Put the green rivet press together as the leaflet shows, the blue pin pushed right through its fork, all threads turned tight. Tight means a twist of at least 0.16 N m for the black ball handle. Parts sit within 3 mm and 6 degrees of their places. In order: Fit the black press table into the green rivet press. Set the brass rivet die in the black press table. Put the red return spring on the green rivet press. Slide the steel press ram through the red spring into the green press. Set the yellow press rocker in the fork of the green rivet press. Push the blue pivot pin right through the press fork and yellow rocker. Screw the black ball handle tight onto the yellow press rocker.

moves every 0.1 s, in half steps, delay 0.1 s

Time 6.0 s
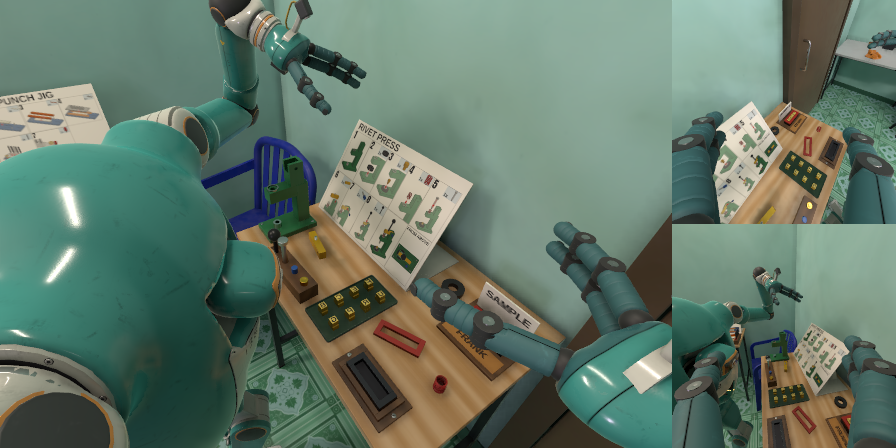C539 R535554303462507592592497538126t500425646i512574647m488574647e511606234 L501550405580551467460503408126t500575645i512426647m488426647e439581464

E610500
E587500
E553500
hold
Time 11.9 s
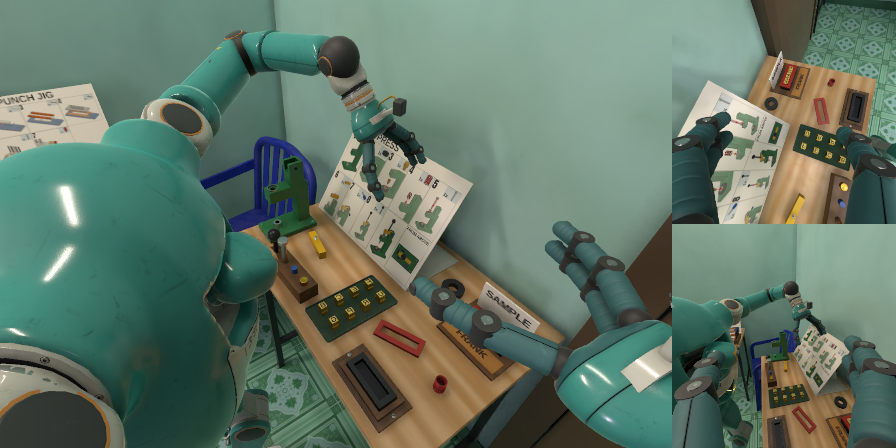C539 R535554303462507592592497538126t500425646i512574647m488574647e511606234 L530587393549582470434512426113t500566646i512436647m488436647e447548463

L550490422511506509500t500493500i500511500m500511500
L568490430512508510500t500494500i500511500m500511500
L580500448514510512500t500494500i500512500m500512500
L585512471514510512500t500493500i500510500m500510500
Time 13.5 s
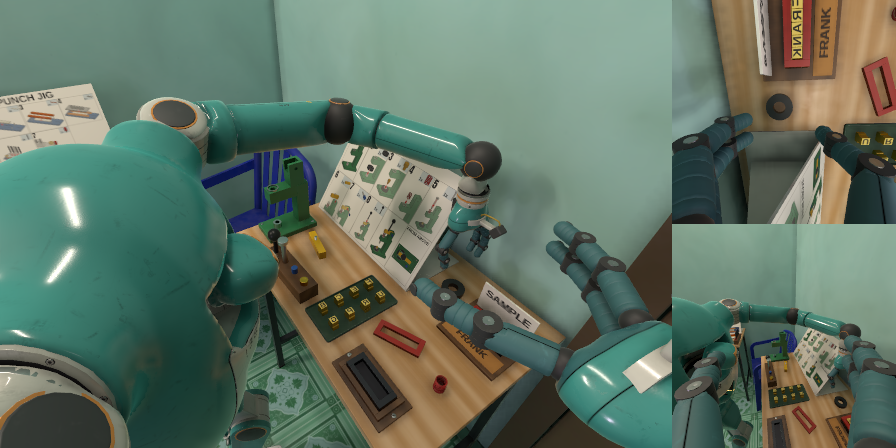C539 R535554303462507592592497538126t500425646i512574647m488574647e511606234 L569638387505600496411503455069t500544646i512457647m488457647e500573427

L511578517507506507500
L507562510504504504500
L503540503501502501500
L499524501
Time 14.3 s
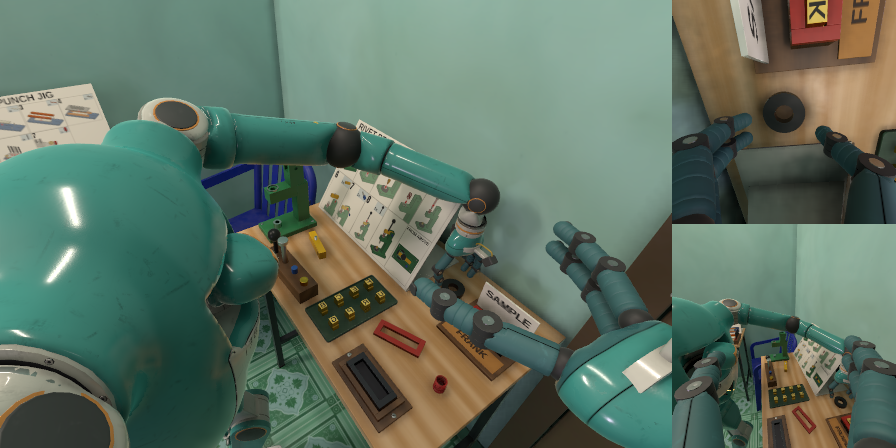C539 R535554303462507592592497538126t500425646i512574647m488574647e511606234 L571656390500600500409500459070t500544646i512457647m488457647e503583419

hold
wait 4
L503512494
L505522487499500501500
L503528489
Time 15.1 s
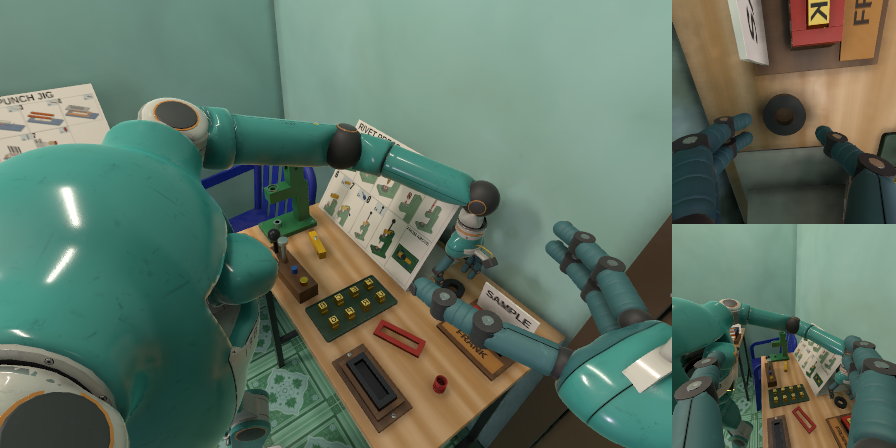C539 R535554303462507592592497538126t500425646i512574647m488574647e511606234 L571658389500600500409500459070t500544646i512457647m488457647e503583418

L502526493
L500522497
L500514500
L500508500
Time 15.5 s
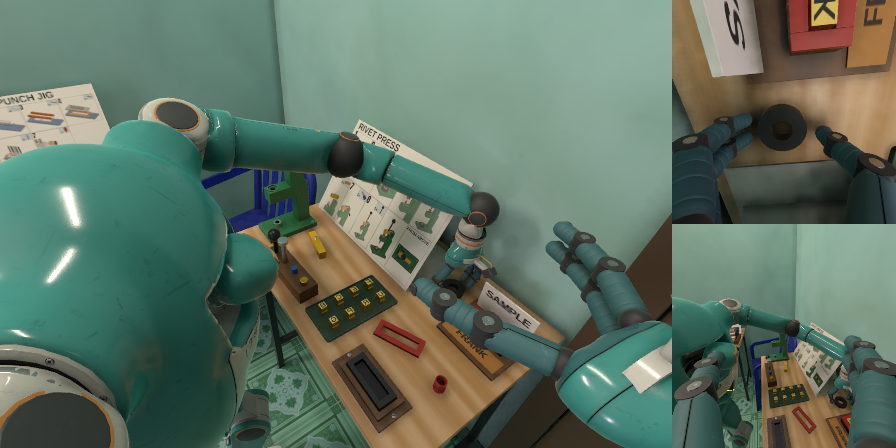C539 R535554303462507592592497538126t500425646i512574647m488574647e511606234 L571663388499600499409499459070t500544646i512457647m488457647e504586415

L500506500
hold
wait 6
Lt500492500i500508500m500508500
Lt500488500i500512500m500512500
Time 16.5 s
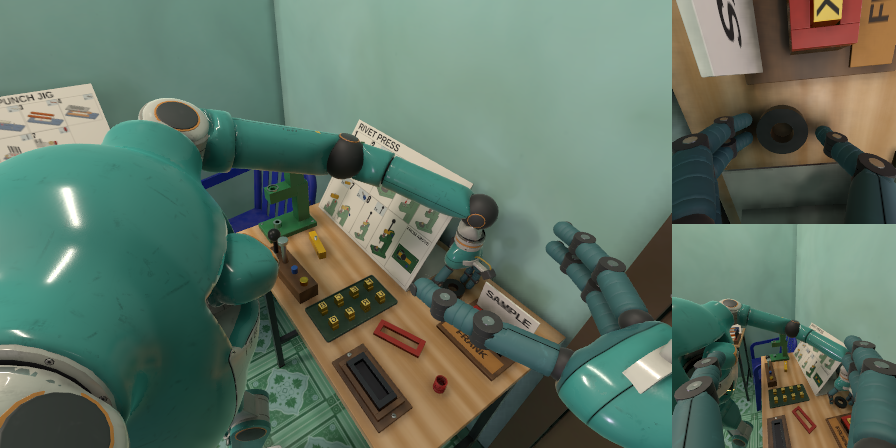C539 R535554303462507592592497538126t500425646i512574647m488574647e511606234 L571664388500600499409499459070t500544646i512457647m488457647e504587415

Lt500493500i500507500m500507500
Lt500493498i500506499m500505499
Lt500487497i500511498m500510498
Lt500482495i500514497m500514497
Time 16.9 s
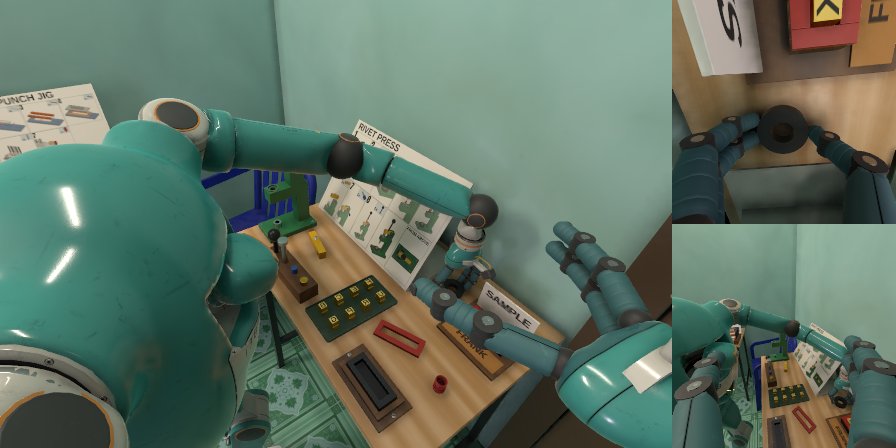C539 R535554303462507592592497538126t500425646i512574647m488574647e511606234 L571664388499600499409499459051t500534646i512466647m488466647e504587415

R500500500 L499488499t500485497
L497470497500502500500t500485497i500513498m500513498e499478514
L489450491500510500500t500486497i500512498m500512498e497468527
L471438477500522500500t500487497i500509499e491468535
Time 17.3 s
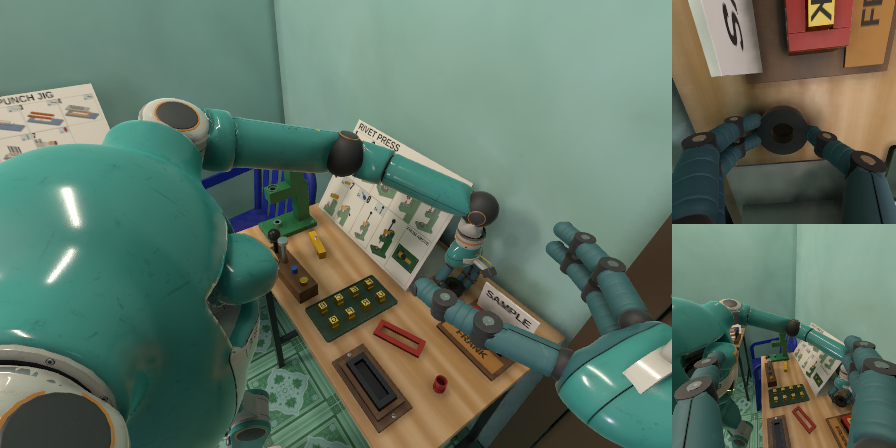C539 R535554303462507592592497538126t500425646i512574647m488574647e511606234 L571661388500600500408500460045t500531645i512470646m488468646e504585416

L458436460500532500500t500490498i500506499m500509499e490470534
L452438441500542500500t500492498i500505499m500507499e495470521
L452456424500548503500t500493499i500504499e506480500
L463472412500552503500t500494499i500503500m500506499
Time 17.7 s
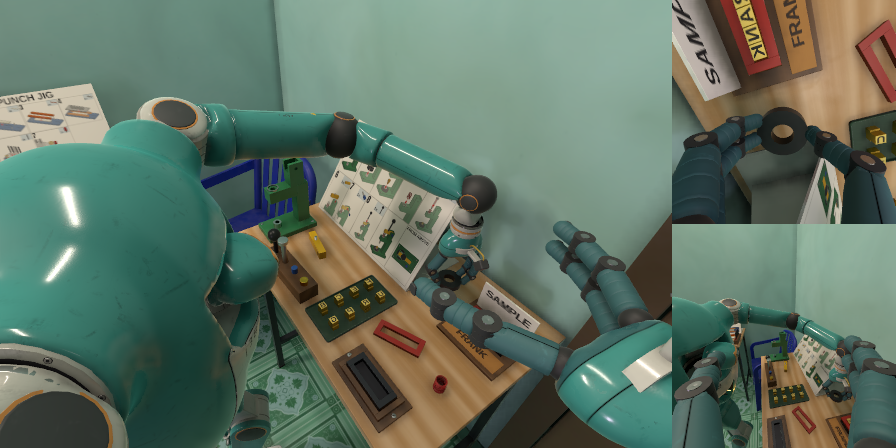C539 R535554303462507592592497538126t500425646i512574647m488574647e511606234 L563647379501600500402500483045t500531645i512470646m488468647e502578423

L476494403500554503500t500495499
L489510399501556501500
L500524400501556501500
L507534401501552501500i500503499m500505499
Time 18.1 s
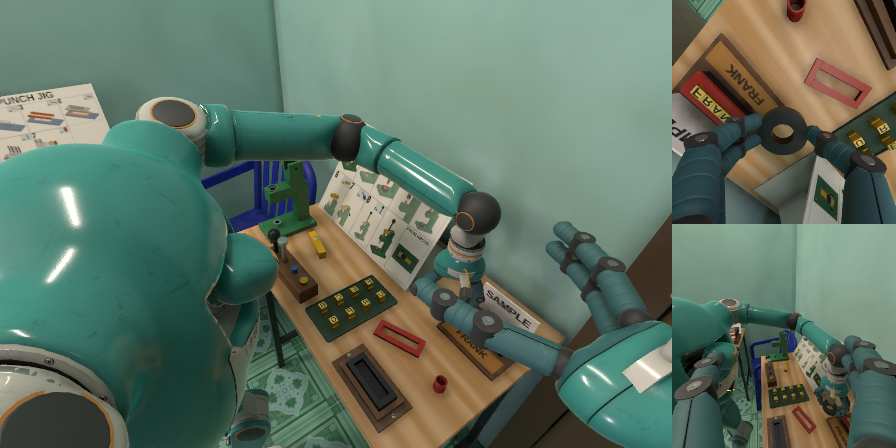C539 R535554303462507592592497538126t500425646i512574647m488574647e511606234 L557644359500600500403500524046t500532645i512469647m488468647e506578414

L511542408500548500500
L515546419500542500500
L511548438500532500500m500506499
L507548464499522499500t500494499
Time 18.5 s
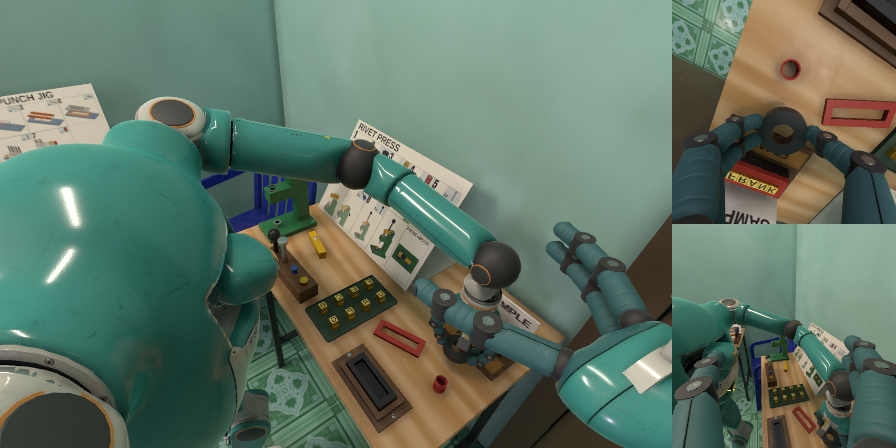C539 R535554303462507592592497538126t500425646i512574647m488574647e511606234 L559653339499600501418499557046t500532645i512469646m488468647e510582394

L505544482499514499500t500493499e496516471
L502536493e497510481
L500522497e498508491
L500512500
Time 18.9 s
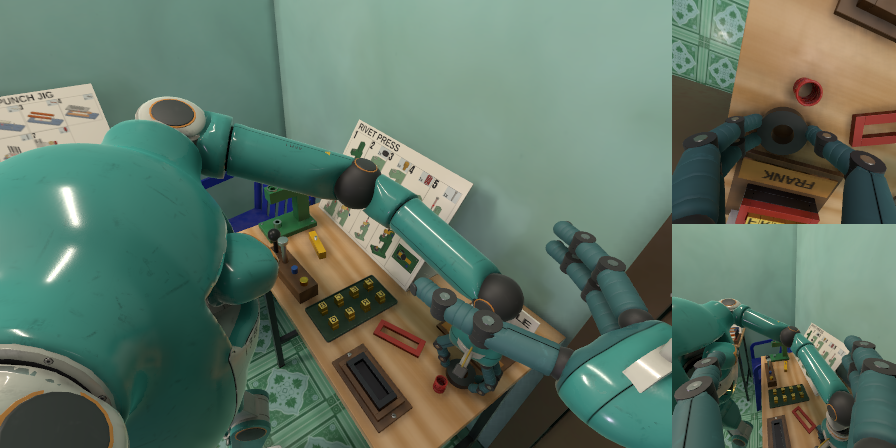C539 R535554303462507592592497538126t500425646i512574647m488574647e511606234 L560663333500600500425500566046t500532645i512469646m488468647e510586386

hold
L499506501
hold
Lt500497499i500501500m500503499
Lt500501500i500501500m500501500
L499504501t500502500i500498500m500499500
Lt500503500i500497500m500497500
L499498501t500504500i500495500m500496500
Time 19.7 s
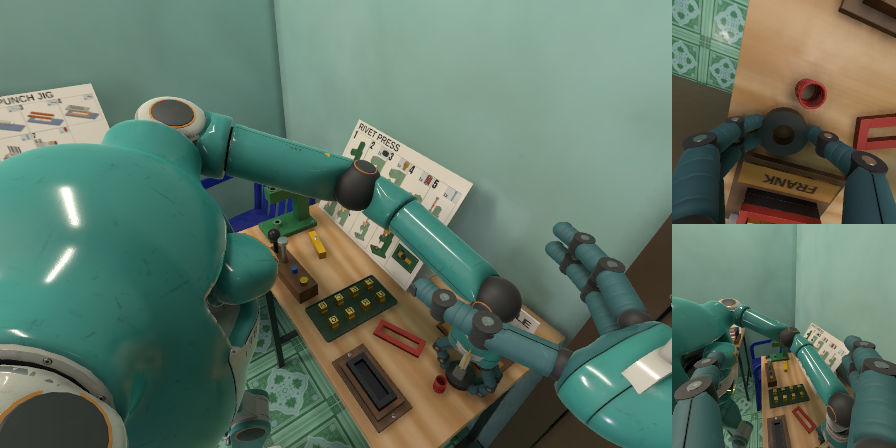C539 R535555303462507592592497538126t500425646i512574647m488574647e511606234 L560663333500600500425500566048t500533645i512470646m488468646e510586386

L499488501t500509500i500490500m500491500
L500478500t500510500i500488501m500488500
L500476500i500491501m500492500
L500484500
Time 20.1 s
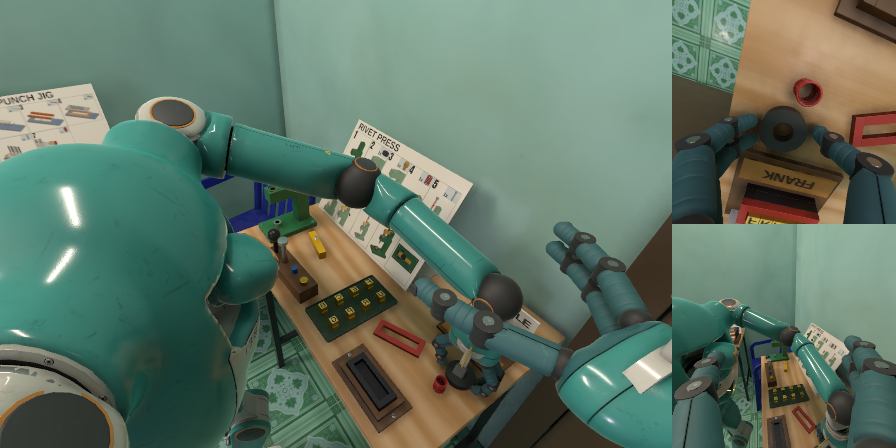C539 R535554303462507592592497538126t500425646i512574647m488574647e511606234 L560661333500600500425500566064t500541645i512461646m488460646e510585387

L500492500t500501500
hold
hold
hold
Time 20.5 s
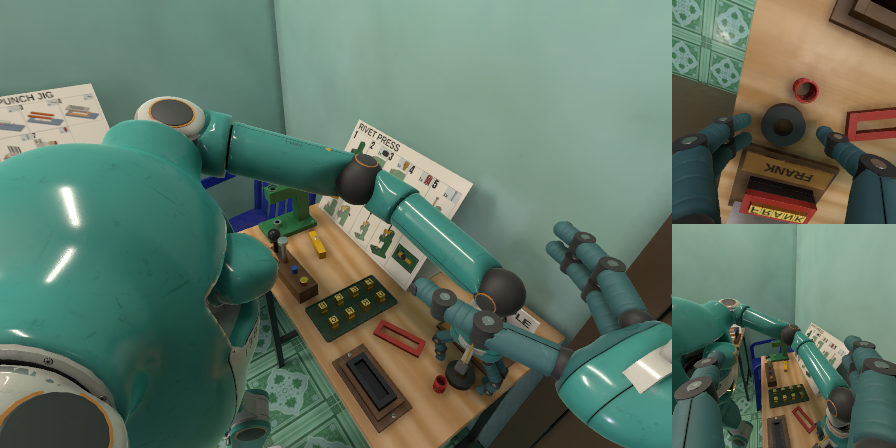C539 R535554303462507592592497538126t500425646i512574647m488574647e511606234 L560659333500600500425500566071t500545645i512457647m488456646e510584387

L500480500
L500460500
L500454500
L499462499
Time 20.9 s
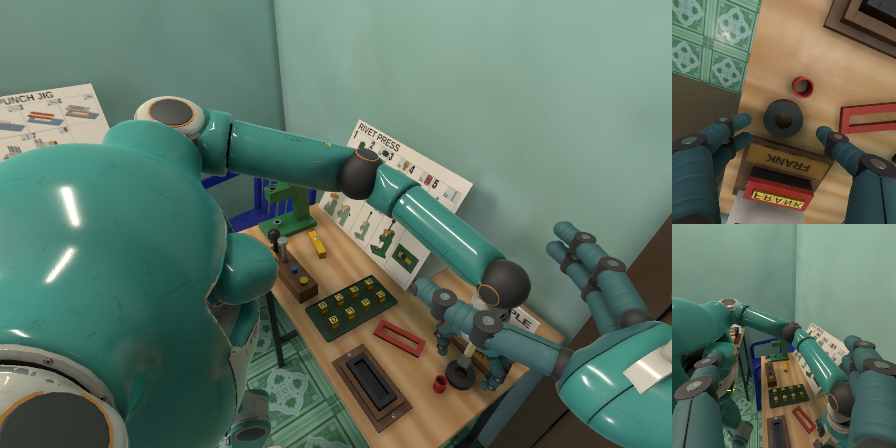C539 R535554303462507592592497538126t500425646i512574647m488574647e511606234 L560653333500600500425500566071t500545645i512457647m488456646e511582389

L500476500
hold
L500500500
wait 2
B498498507
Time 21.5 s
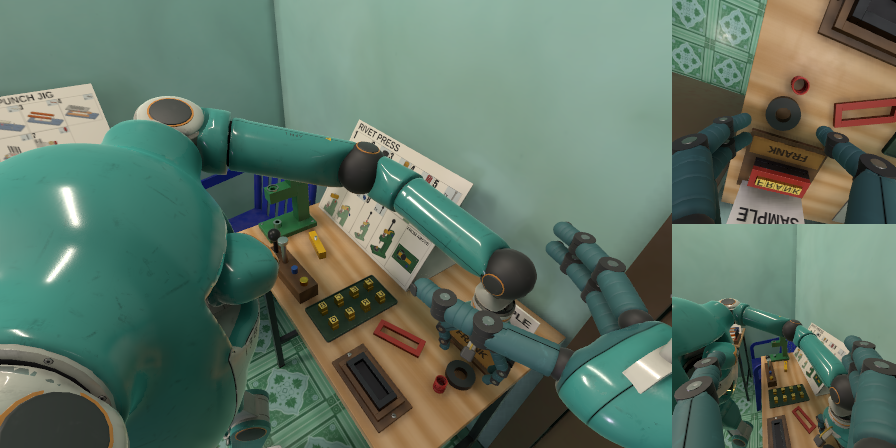C539 R535554303462507592592497538126t500425646i512574647m488574647e511606234 L560649333500600500425500566071t500545645i512457647m488456646e511579390

B494493518
B490488531
B487484543
B484480553
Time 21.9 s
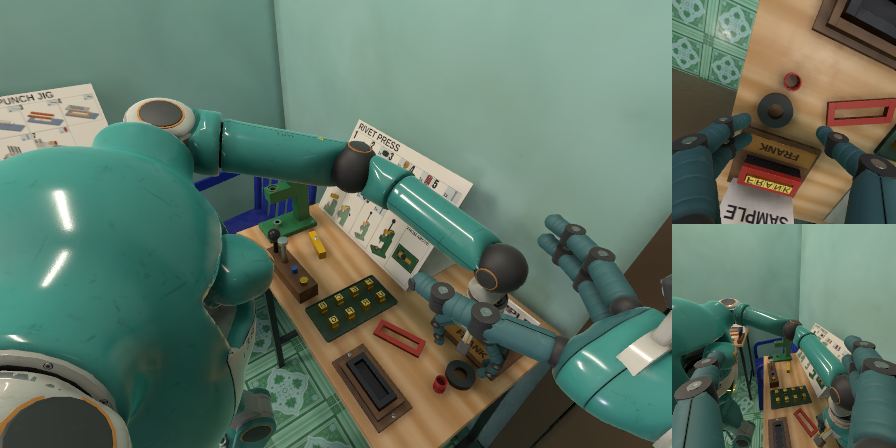C539 R534554306458507590590497543126t500425646i512574647m488574647e514606235 L557649337500600500422500562071t500545645i512457647m488456646e506579391

B482477562
B480474568
B479473572
B478472575
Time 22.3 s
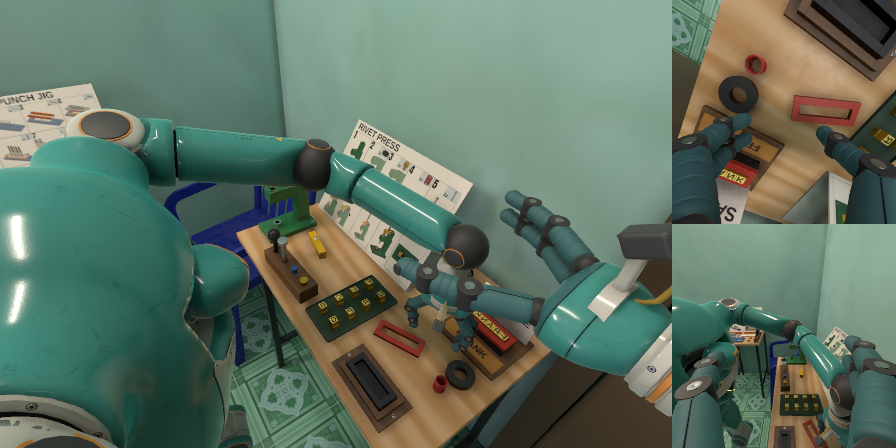C539 R530554314442507581581497559126t500425646i512574647m488574647e523606241 L547649348500600500412500547071t500545645i512457647m488456646e487579392

B479472575
B480473572
B481475566
B482477559
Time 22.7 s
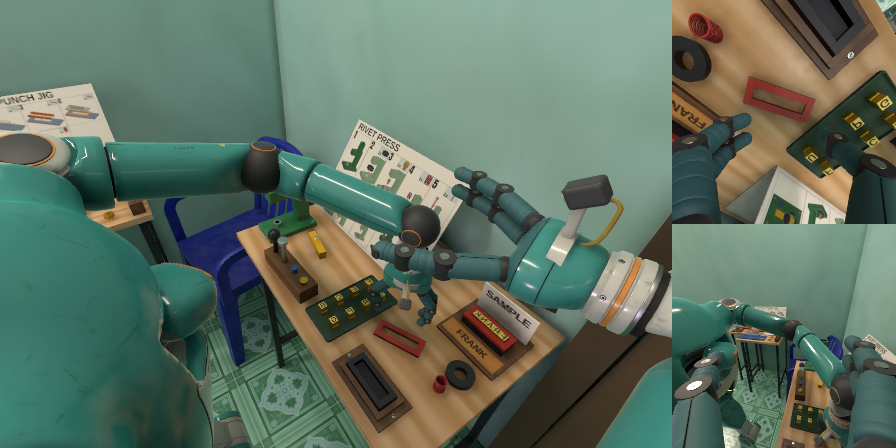C539 R523554322425507566566497575126t500425646i512574647m488574647e532606250 L532649360500600500403500526071t500545645i512457647m488456646e463579389

B485481550
B488485540
B492490528
B496495516
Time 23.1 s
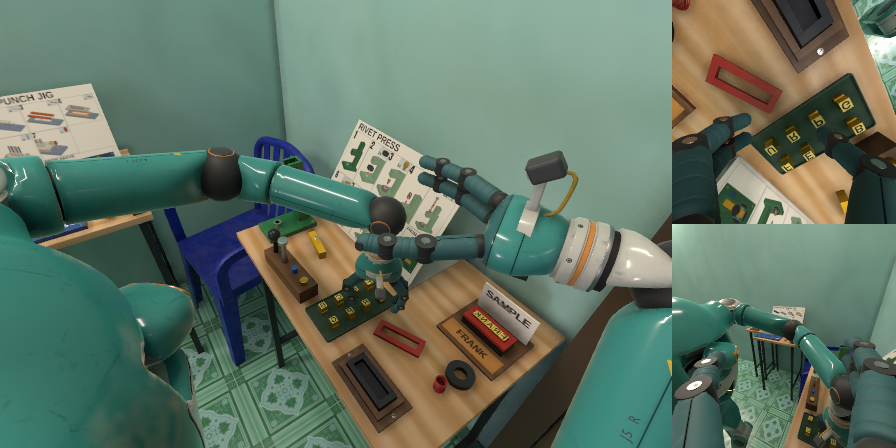C539 R517554327415507553553497585126t500425646i512574647m488574647e538606257 L520649365500600500401500510071t500545645i512457647m488456646e447579383

hold
hold
hold
hold
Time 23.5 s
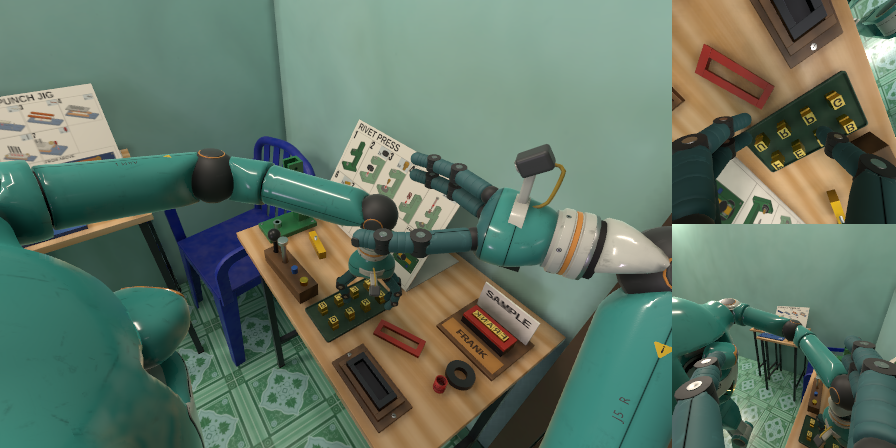C539 R516554328414507551551497586126t500425646i512574647m488574647e539606258 L518649367500600500400500507071t500545645i512457647m488456646e445579382

E499500
E484500
E455500
E422500
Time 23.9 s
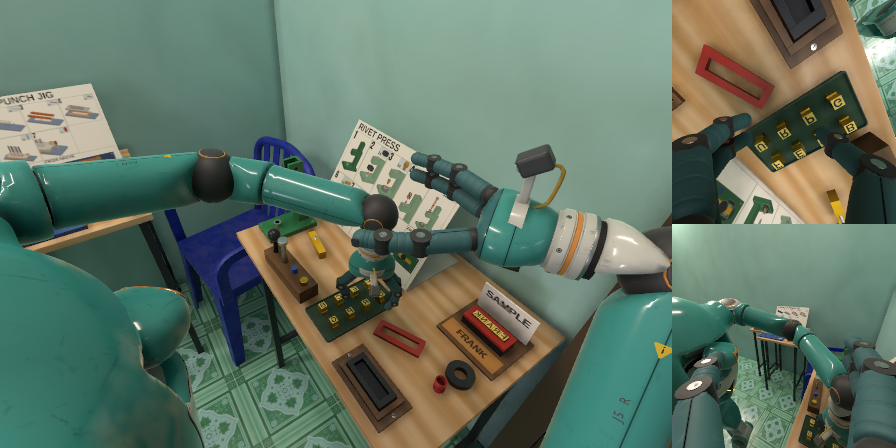C539 R516554328414507551551497586126t500425646i512574647m488574647e539606258 L518649367500600500400500507071t500545645i512457647m488456646e445579382

E398500
E390500
E402500
E431500
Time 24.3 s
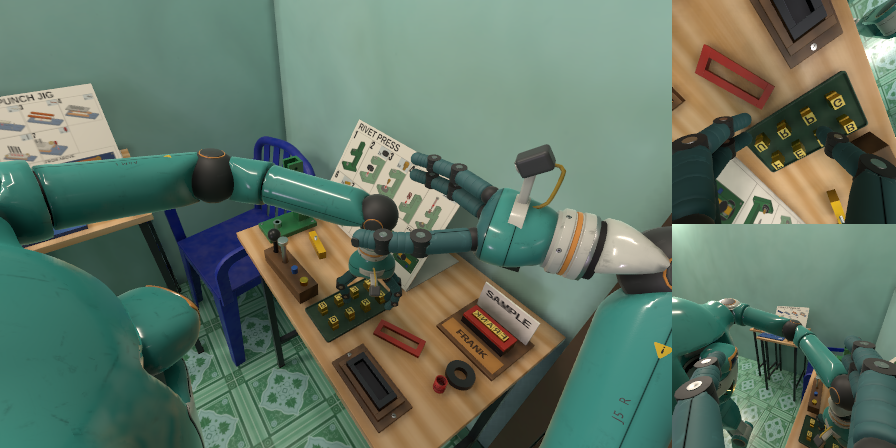C539 R516554328414507551551497586126t500425646i512574647m488574647e539606258 L518649367500600500400500507071t500545645i512457647m488456646e445579382

hold
hold
hold
hold
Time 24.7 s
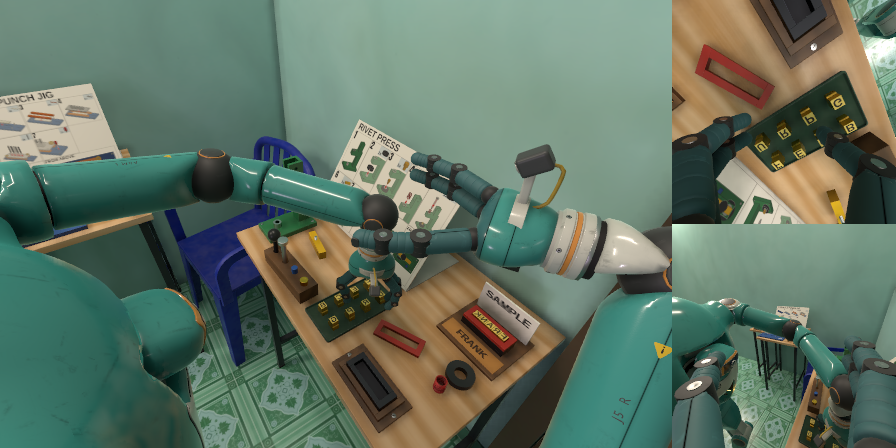C539 R516554328414507551551497586126t500425646i512574647m488574647e539606258 L518649367500600500400500507071t500545645i512457647m488456646e445579382

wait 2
L501500499
L512498489499492493500
L524496479498482486500
L531496469495474480500
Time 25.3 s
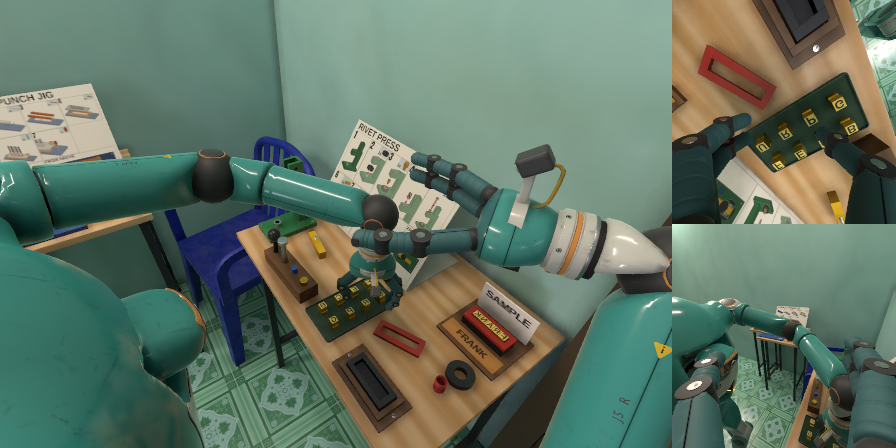C539 R516554328414507551551497586126t500425646i512574647m488574647e539606258 L519649366502600500400502505071t500545645i512457647m488456646e445580382

L537496464493466474500
L539496463489462470500
L537498464488462468500
L536498465485462468500
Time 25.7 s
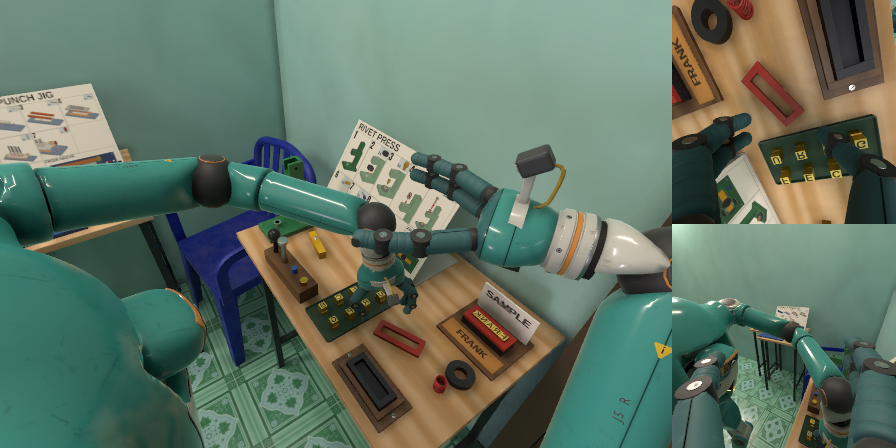C539 R516554328414507551551497586126t500425646i512574647m488574647e539606258 L527648358520598497404519480071t500545645i512456647m488456646e444583382

L534498467483462469500
L533500468480462469500
L533500468478464469500e486532499
L531500469476464470500
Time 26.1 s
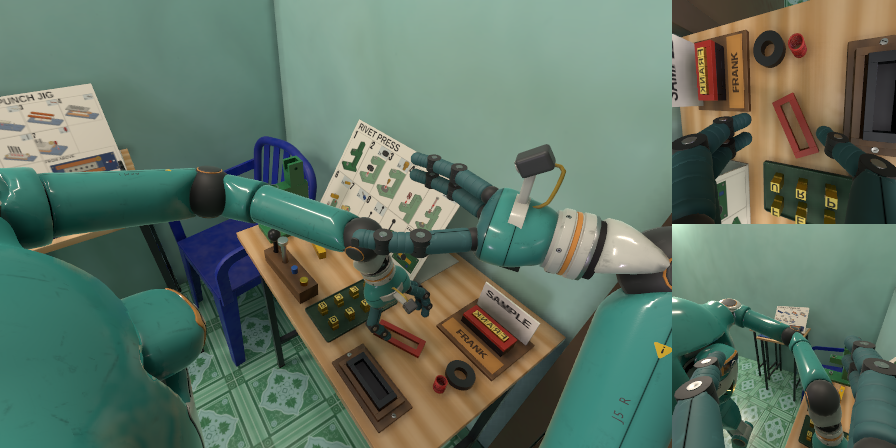C539 R516554328414507551551497586126t500425646i512574647m488574647e539606258 L535647351543590494421534450071t500545645i512456647m488456646e441589383

L531500469473466470500
L533504465471468470500
L534504467471468470500
L536504465469470471500
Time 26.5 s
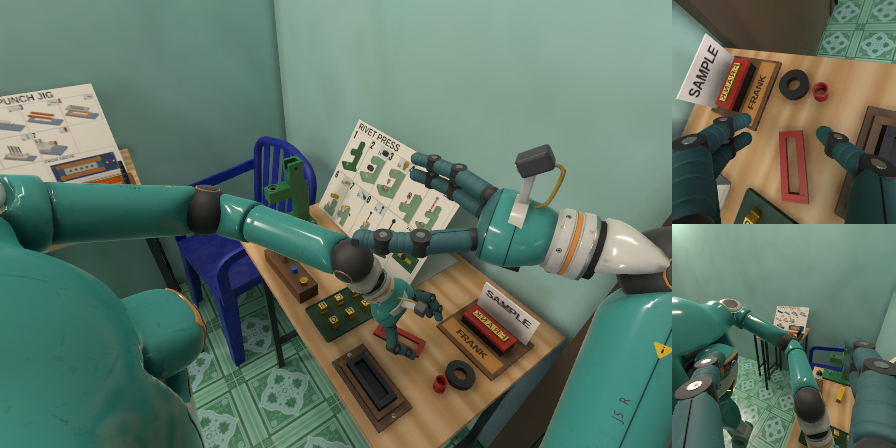C539 R516554328414507551551497586126t500425646i512574647m488574647e539606258 L543647344563577491445536424071t500545645i512456647m488456646e438599380

L536506462466474471500
L536512465469476474500
L534516469472480477500
L528528478476486482500
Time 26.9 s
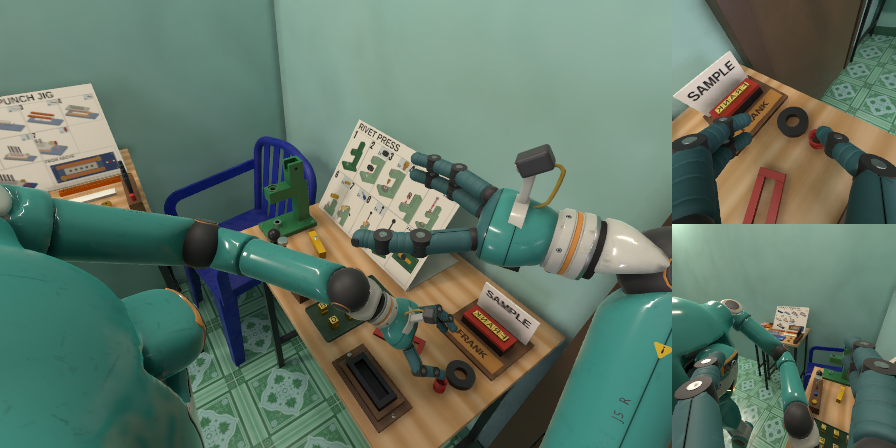C539 R516554328414507551551497586126t500425646i512574647m488574647e539606258 L551647336579561490470523408071t500545645i512456647m488456646e436612370

L521538487481488485500
L513534494489494491500
L506522497496498496500e502504490
L503512500e503498497
